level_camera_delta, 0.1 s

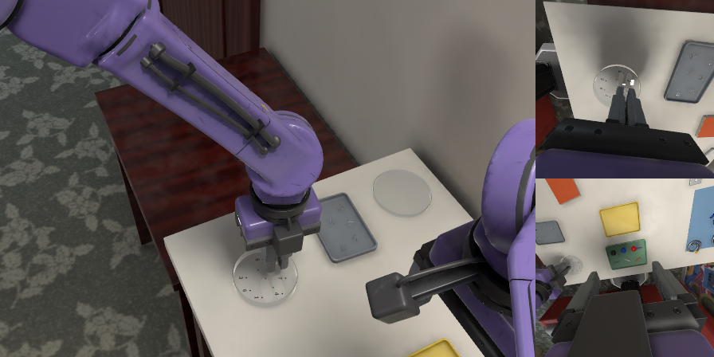R 170 431 180, 0 100 0, 44 0 -90, 94. L 28 619 382, 0 100 0, 95 0 31, 7. Camera 664, 2 76 64, 100 -3 0

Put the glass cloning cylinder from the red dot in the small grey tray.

R500500500 L542482529500500500498
